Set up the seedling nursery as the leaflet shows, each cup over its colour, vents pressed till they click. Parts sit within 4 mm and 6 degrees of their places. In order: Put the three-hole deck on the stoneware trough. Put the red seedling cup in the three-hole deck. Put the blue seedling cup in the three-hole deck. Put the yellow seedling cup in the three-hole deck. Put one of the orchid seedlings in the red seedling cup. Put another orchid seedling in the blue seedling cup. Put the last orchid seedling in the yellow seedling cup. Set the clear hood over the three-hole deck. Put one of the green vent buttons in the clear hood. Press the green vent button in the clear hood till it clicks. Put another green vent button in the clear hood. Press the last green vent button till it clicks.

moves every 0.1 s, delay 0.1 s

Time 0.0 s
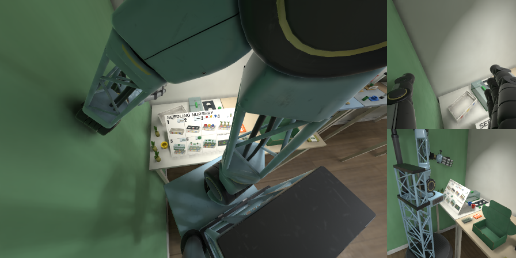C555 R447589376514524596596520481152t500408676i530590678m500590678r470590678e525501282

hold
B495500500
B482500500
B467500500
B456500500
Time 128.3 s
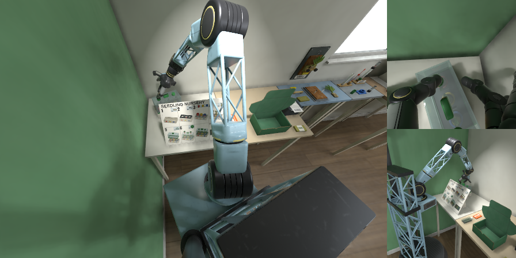C555 R437667448442582496496502600040t500467675i530624657m500531678r470622659e524540372

R505484491502505500500t500487501m500509500
R509472482502509501500t500486500m500511500
R515470474502514502500t500488500m500511501
R517476470501517502500t500490500m500511501
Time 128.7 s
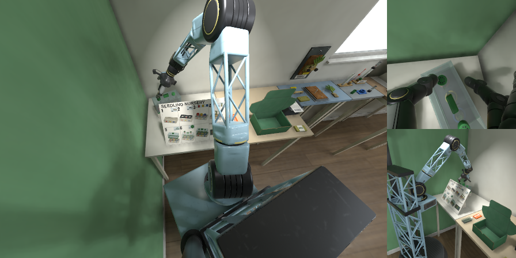C555 R439661444442581502503500600059t500457676i530624657m500540678r470622659e527532365

R518480469500517502500t500490500m500511500
R517481470500516502500t500489500m500511500
R515482474500514501500t500489500m500511500
R512482480500511501500
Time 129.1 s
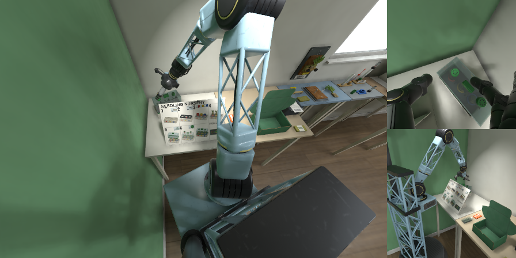C555 R447651431442579518528499596085t500445676i530625657m500553678r470622659e533518347

R506485488500506501500
R502489495
R500494499
hold
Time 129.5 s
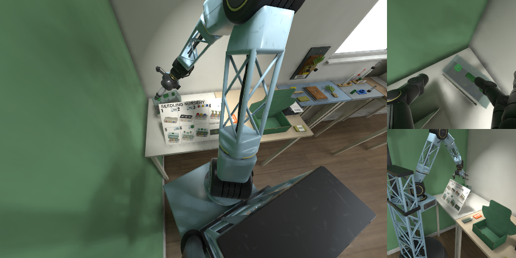C555 R450645426443579524539500592099t500438676i530625657m500560678r470622659e534512335

hold
hold
hold
hold
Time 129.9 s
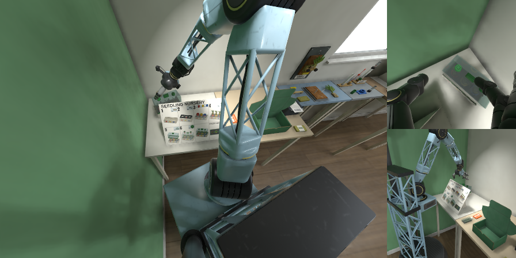C555 R450644425443579524538500592100t500438676i530625657m500560678r470622659e534512335

hold
hold
hold
hold
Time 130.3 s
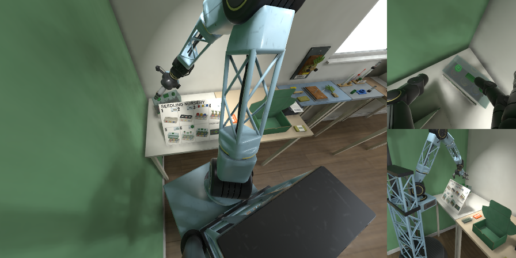C555 R450644425443579524538500592100t500438676i530625657m500560678r470622659e534512335

hold
hold
hold
hold
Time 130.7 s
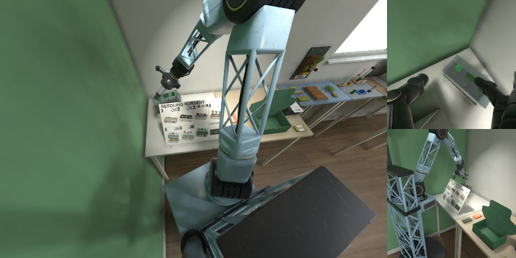C555 R450644425443579524538500592100t500438676i530625657m500560678r470622659e534512335

done
